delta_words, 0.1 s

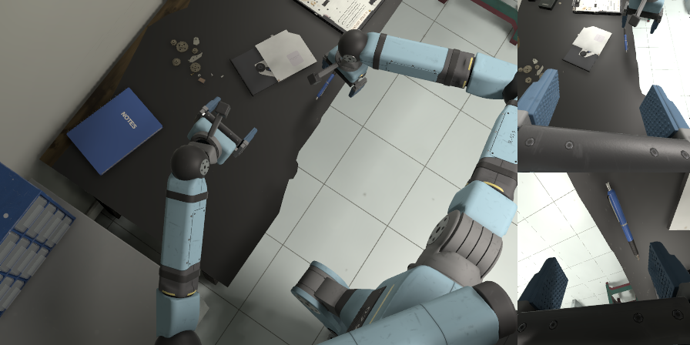R 276 1482 680, 0 100 0, -65 0 76, 94. L -12 1267 472, 47 50 72, 77 16 -62, 94. Camera 2326, 4 96 27, 100 -4 0

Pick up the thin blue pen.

R left 3 down 13 away 36 ccw 10 L right 11 up 8 away 39 tipaway 3 ccw 11 tipright 9
